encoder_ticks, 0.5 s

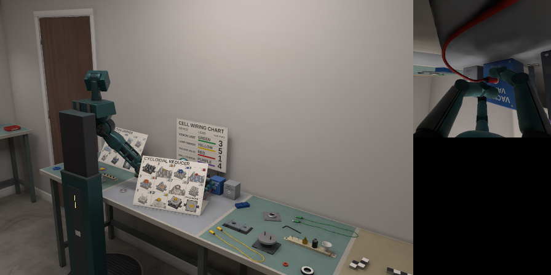R joints 61 37 69 -29 -71 -54, 377 -600 905, 53 -62 -59, 85 34 40, 30, tips 0 22 125, 20 12 153, -21 12 153. Torso joints 651. Base. Camera -1292 -1551 1805, 83 49 -28, 52 -86 3
2748,2463,2834,1720,1244,1429,30,0,22,125,20,12,153,-21,12,153,651,0,0,2048

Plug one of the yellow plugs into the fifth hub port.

2743,2454,2870,1716,1217,1415,30,0,22,124,20,12,153,-21,12,153,651,0,0,2048
